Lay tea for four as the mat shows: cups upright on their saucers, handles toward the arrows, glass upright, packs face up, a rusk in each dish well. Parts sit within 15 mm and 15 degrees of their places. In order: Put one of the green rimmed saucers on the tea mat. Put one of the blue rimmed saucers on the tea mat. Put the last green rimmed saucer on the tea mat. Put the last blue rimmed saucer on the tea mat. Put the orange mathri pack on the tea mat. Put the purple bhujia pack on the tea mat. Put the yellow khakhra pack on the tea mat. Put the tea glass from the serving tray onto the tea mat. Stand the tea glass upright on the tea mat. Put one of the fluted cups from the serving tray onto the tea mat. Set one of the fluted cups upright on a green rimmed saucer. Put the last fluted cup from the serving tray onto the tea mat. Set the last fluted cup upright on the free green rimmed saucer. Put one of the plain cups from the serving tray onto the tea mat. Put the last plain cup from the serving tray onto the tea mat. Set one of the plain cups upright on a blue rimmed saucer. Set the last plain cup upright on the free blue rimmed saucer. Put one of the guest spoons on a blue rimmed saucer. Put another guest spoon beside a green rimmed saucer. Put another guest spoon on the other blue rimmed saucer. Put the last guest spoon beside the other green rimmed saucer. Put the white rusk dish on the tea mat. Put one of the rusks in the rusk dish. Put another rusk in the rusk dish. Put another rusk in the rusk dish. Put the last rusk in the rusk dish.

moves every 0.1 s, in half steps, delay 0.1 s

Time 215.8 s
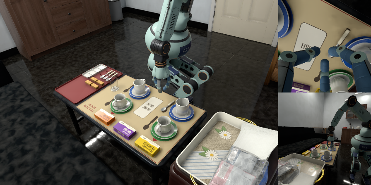C538 R512677486501600499568499427019t500482646i515508646m485509646e542539522

R407490589
R407492589502498502500
R407496589502496502500
R407500589
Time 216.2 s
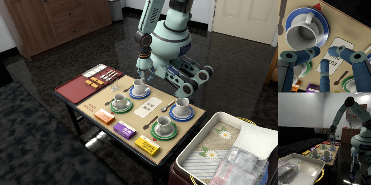C538 R489674508500600500570499429019t500482646i515508647m485509646e528536529

R407506589500498502500
R406510587500498502500
R407516589502496502500
R407520589
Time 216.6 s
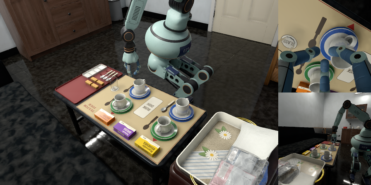C538 R471676525500600499572499430019t500482646i515508647m485509646e511538538

R406524587502498502500
R408528584502496502500
R408532584
R410532584500498502500
